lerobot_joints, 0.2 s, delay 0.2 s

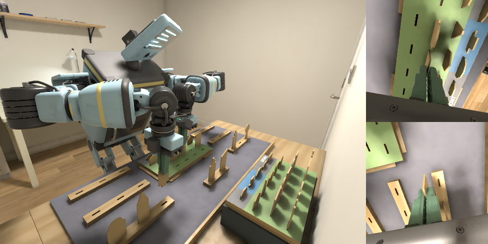R joints 131 38 -95 91 98 -92 -37, 557 -202 121, 0 0 -100, 100 1 0, 2. L joints 129 16 -93 103 98 -88 -3, 446 10 96, 0 0 -100, -100 -1 0, 4. Torso joints 354. Base. Camera 885 -500 444, -61 71 -36, 75 66 3
{"right_j1.pos": 131.5, "right_j2.pos": 37.6, "right_j3.pos": -94.7, "right_j4.pos": 91.4, "right_j5.pos": 98.4, "right_j6.pos": -91.5, "right_j7.pos": -36.8, "right_grip.pos": 2, "left_j1.pos": 129.1, "left_j2.pos": 16.1, "left_j3.pos": -92.7, "left_j4.pos": 103.1, "left_j5.pos": 97.6, "left_j6.pos": -87.5, "left_j7.pos": -2.7, "left_grip.pos": 4, "t1.pos": 354.5, "forward.pos": 0.0, "left.pos": 0.0, "turn_left.pos": 0.0}

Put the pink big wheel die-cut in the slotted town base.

{"right_j1.pos": 131.4, "right_j2.pos": 35.9, "right_j3.pos": -93.4, "right_j4.pos": 104.2, "right_j5.pos": 99.3, "right_j6.pos": -90.7, "right_j7.pos": -22.3, "right_grip.pos": 0, "left_j1.pos": 131.6, "left_j2.pos": 21.7, "left_j3.pos": -89.1, "left_j4.pos": 103.4, "left_j5.pos": 101.1, "left_j6.pos": -92.1, "left_j7.pos": -7.3, "left_grip.pos": 6, "t1.pos": 356.5, "forward.pos": 0.0, "left.pos": 0.0, "turn_left.pos": 0.0}
